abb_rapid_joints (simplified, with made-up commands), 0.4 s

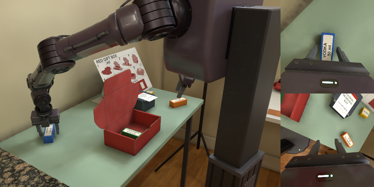R joints 83 75 -122 135 -43 -42 82, 336 -239 154, 34 3 -94, 73 -64 24, 50. L joints 63 38 -97 47 -43 6 72, 604 339 26, 24 -14 -96, -49 -87 1, 64. Torso joints 849. Base. Camera -390 688 632, 68 -62 -39, -67 -74 1
T_ROB_R: MoveAbsJ [82.6,75.3,-122.5,134.7,-42.6,-41.6,81.7], v10, fine, tool0;
T_ROB_R: g_MoveTo 50.2;
T_ROB_L: MoveAbsJ [62.8,38.0,-97.2,46.8,-42.5,5.9,71.6], v10, fine, tool0;
T_ROB_L: g_MoveTo 63.8;
Set_torso [848.7];
Set_base [0.0,0.0,0.0];

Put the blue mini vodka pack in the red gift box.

T_ROB_L: MoveAbsJ [62.5,38.0,-97.3,46.8,-42.1,5.4,71.5], v10, fine, tool0;
T_ROB_L: g_MoveTo 34.8;
Set_base [0.2,-0.1,0.0];
